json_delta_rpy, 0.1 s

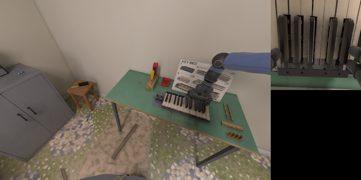R 754 -380 67, -2 2 -100, 23 97 1, 127, tips 0 -78 176, 15 72 178, -15 72 178. Base. Camera 131 2 704, 71 14 -69, 19 -98 -1

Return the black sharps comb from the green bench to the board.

{"arm": {"position": {"x": 0.0, "y": -0.5, "z": -3.0}, "grip": 0.74}}
